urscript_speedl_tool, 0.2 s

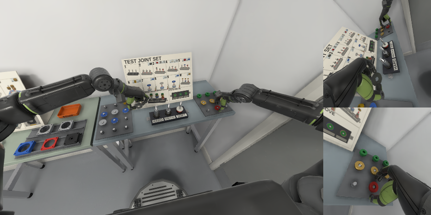R 354 495 454, 1 100 0, 10 0 100, 48, tips 15 16 125, 24 78 126, 6 78 126, -10 40 66, -22 39 59. L -114 408 370, 0 100 0, -80 0 -60, 20, tips 17 -22 107, 17 -70 108, 6 -45 64, -10 -41 58, -22 -41 52. Base. Head -10 48. Camera 1332, 0 75 67, 100 0 0

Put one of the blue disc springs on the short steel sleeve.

speedl(in_tool([0.000, 0.000, 0.000, 0.00, 0.00, 0.00]), a=5) # right
rq_move(128) # right
set_thumb([0.000, 0.000, 0.000]) # right
set_index([0.000, 0.000, 0.000]) # right
set_middle([0.000, 0.000, 0.000]) # right
set_ring([0.000, 0.000, 0.000]) # right
set_little([0.000, 0.000, 0.000]) # right
speedl(in_tool([0.074, -0.167, -0.024, 0.04, 0.00, -0.67]), a=5) # left
rq_move(242) # left
set_thumb([0.000, 0.000, 0.000]) # left
set_index([0.000, 0.000, 0.000]) # left
set_middle([0.000, 0.000, 0.000]) # left
set_ring([0.000, 0.000, 0.000]) # left
set_little([0.000, 0.000, 0.000]) # left
set_base([0.000, 0.000, 0.00])
set_head([0.00, 0.00])
